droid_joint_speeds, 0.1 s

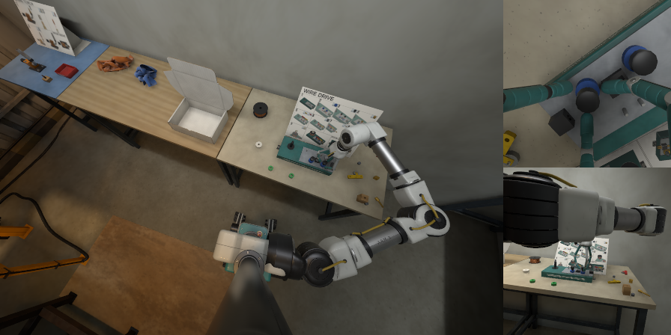R joints 104 63 -99 95 -86 90 -162, 540 -327 80, 1 0 -100, 97 24 1, 37, tips 0 -25 200, 22 12 199, -22 12 200. Torso joints 306. Base. Camera 104 -11 956, 35 9 -93, 21 -98 -1

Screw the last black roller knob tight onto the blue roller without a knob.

[0.00, 0.00, 0.00, 0.00, 0.00, 0.00, 0.00, 0.81, 0.000, 0.039, 0.000, -0.013, -0.010, 0.011, 0.029, -0.009, 0.001, 0.000, 0.000, 0.000, 0.00]
